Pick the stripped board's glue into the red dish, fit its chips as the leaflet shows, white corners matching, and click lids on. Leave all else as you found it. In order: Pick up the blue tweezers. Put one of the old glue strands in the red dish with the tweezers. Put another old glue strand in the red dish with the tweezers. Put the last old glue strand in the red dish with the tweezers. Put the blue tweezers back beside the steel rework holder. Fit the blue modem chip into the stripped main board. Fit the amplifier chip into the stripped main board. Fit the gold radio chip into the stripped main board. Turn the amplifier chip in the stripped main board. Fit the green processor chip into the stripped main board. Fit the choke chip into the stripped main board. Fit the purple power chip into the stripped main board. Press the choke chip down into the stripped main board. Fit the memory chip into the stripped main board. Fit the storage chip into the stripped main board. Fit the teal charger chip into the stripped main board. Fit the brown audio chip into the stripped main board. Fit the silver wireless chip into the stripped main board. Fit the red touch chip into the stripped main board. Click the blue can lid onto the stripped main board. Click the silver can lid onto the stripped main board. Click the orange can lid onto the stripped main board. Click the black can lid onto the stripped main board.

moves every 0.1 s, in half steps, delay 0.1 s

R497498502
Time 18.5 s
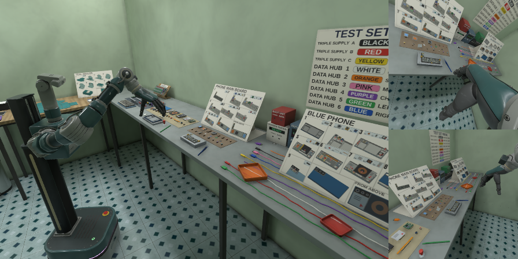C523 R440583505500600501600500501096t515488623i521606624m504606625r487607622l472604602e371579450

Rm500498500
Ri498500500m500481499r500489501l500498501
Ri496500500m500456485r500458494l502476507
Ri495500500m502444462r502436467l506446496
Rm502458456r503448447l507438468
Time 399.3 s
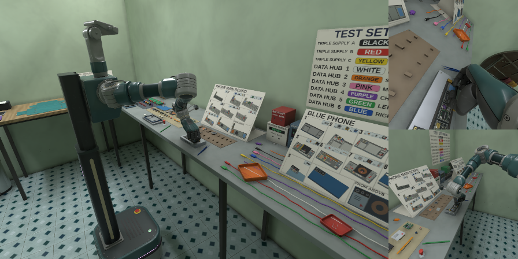C523 R493633523506600497557494418004t518534606i518560608m507544574r490540566l478539559e485544476

R497514499
R497516499
R497514499i499500501
Rt500498503i499500502
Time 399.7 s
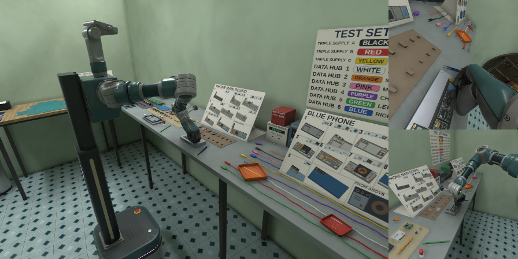C523 R493634523507600498558494419003t517534604i518561606m507544574r490540566l478539559e485545476

hold
hold
R497504499t500498504i499500503
R496494498t500497504
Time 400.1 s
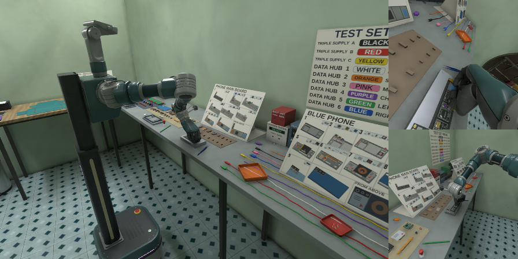C523 R493634523507600498558494419003t517534605i518561607m507544574r490540566l478539559e485545476

R496490498t500497504
R497488499
R496486500i500500499
R496486500t500501499
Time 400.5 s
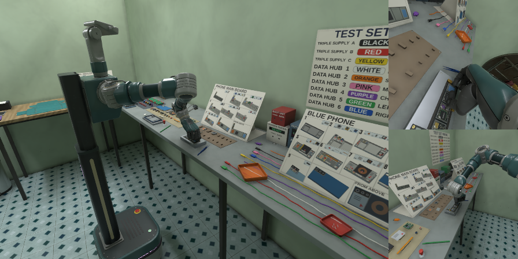C523 R493632523506600498558494419006t517532609i518561609m507544574r490540566l478539559e485544475

R497490499t500502498
hold
hold
Rt500500499
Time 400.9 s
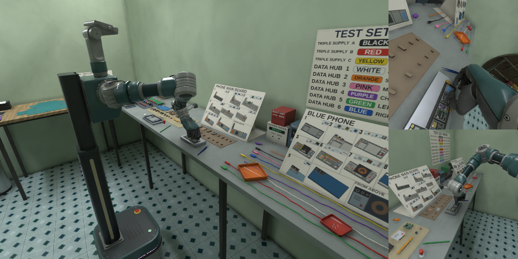C523 R493631522506600497558494419004t517533607i518561608m507544574r490540566l478539559e485543475

hold
R497500507500496500500t500494500i499506499e500494504
R501500516498488501500t500490501i499509499e501492513
R504498526496478505500
R506498529494470506500t500495500
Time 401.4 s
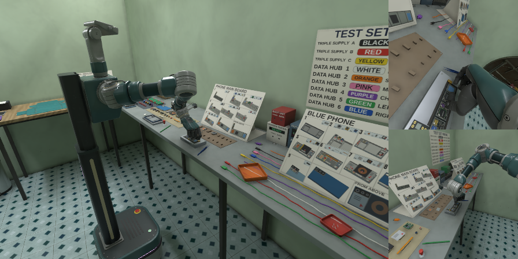C523 R494631525505600497564494423016t517525607i517569607m507544574r490540566l478539559e485542477

R506498532493464507500
R506500532492462505500
R506500532492462505500e503508508
R506500532493464504500e502514503
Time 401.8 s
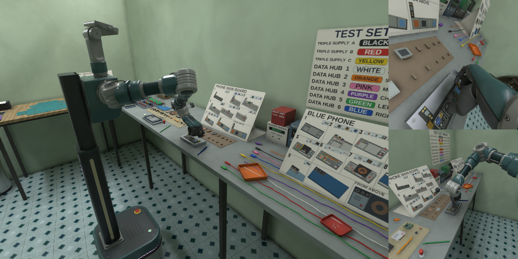C523 R496631531502600491582493443018t517524607i517570607m507544574r490540566l478539559e486541481

R506500532492464505500
R507498533490464504500
R507498533489462502500e503510505
R506500532491462501500e503516501
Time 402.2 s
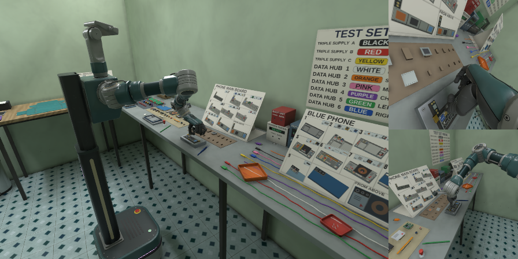C523 R497631538502599485594493466018t517524607i517570607m507544574r490540566l478539559e486543484

R505502530491464501500
R504500533491464501500
R505498535491462501500
R504498533491462501500e501510502
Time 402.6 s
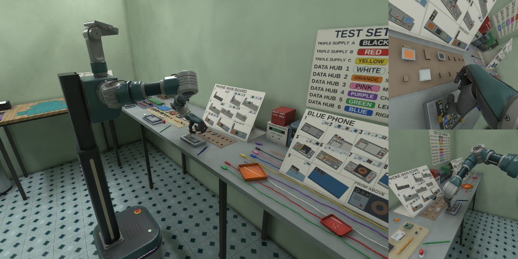C523 R499631544506598479599492492018t517524607i517570607m507544574r490540566l478539559e486543486

R506498532490464499500e503514501
R505500530491464496500e501510506
R504500533491462496500
R504500533492462498500
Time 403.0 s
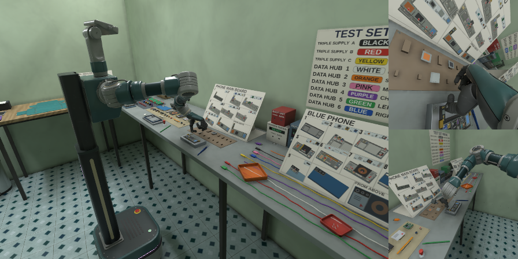C523 R501631550513596474598492518018t517524607i517570607m507544574r490540566l478539559e487544488

R505498535492464498500
R504500533492464495500
R504504528492468495500
R501508521495476496500
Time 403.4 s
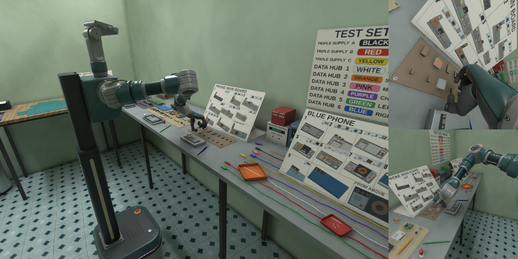C523 R503631557522594472590491542018t517524607i517570607m507544574r490540566l478539559e486543490

R501508513
R499504506499494498500
R498500501500498500500
hold
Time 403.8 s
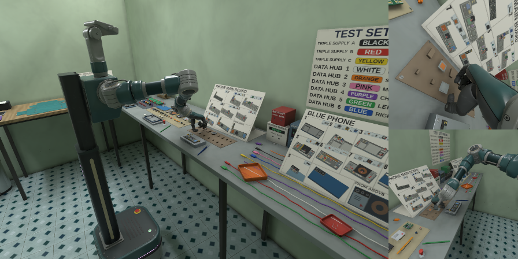C523 R503632558524593473587491548018t517524607i517570607m507544574r490540566l478539559e486543491

hold
R491490496
R482480490
R468464480
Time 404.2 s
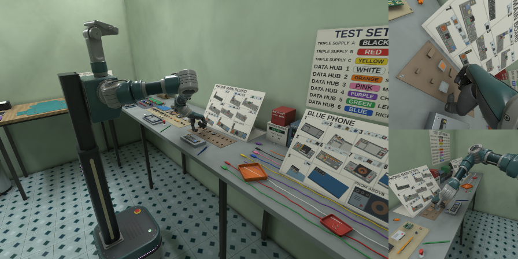C523 R502631557524593473587491548018t517524607i517570607m507544574r490540566l478539559e486542490

R459452472
R460452473
R467462481
R477474486
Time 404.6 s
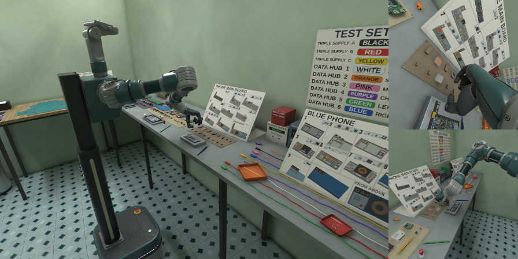C523 R495623553524593473587491548018t517524607i517570607m507544574r490540566l478539559e486539485

R483484492
R491490496
hold
hold
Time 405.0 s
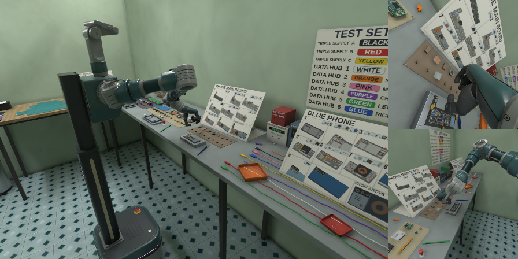C523 R493620551524593473587491548018t517524607i517570607m507544574r490540566l478539559e485537483

hold
R503508505
R512518511498500501500
R524536523496500500500
R533546531496500500500
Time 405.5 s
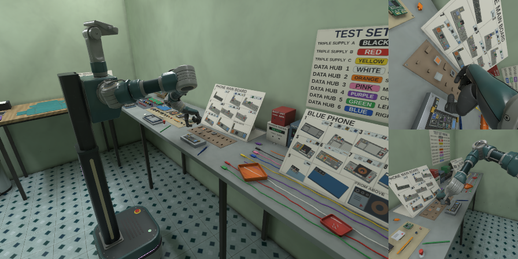C523 R496623553524593472588492548018t517524607i517570607m507544574r490540566l478539559e486538486

R535550533496500500500
R531542528496500500500
R519532519
R509522511
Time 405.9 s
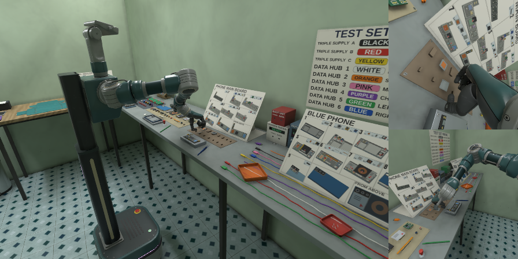C523 R502632559523592469588495548018t517524607i517570607m507544574r490540566l478539559e486543493

R500512504
hold
hold
R496504505
R494510509
